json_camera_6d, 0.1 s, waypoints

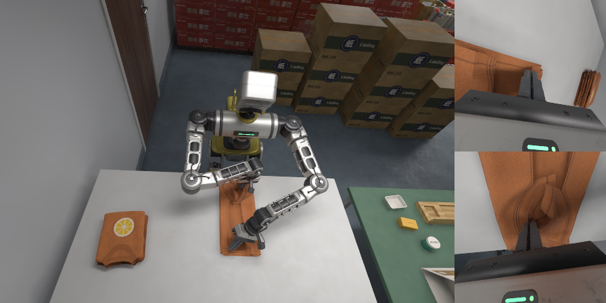R 76 180 1206, -23 56 80, -94 7 -32, 3. L 23 423 1030, -59 74 32, -76 -38 -53, 2. Base. Camera 1892, 10 -61 -78
{"right": {"position": [0.076, 0.180, 1.206], "rotation": [0.237, 0.827, -0.510, -0.944, 0.071, -0.322], "gripper": 0.003}, "left": {"position": [0.023, 0.423, 1.030], "rotation": [0.264, 0.558, -0.787, -0.761, -0.381, -0.525], "gripper": 0.002}, "base": [0.000, 0.000, 0.000]}

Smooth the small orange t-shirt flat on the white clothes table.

{"right": {"position": [0.084, 0.184, 1.208], "rotation": [0.237, 0.827, -0.510, -0.944, 0.073, -0.321], "gripper": 0.006}, "left": {"position": [0.024, 0.424, 1.030], "rotation": [0.262, 0.556, -0.789, -0.766, -0.378, -0.520], "gripper": 0.000}, "base": [0.000, 0.000, 0.000]}
